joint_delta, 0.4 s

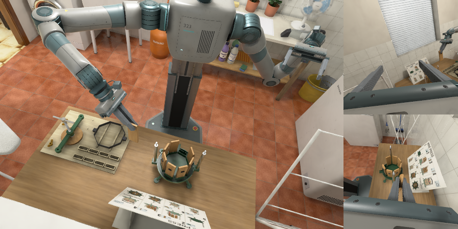R joints 95 69 -101 118 -73 48 -29, 554 -241 393, 22 60 -77, 94 -33 0, 11. L joints -11 37 85 143 -65 82 -16, 322 431 606, 87 -48 -7, -49 -86 -16, 128. Torso joints 883. Base. Camera 1039 -125 1148, -60 4 -80, -7 99 11

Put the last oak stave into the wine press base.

R539381493580340465801489 L500504501500501499503500 T498 B500500500
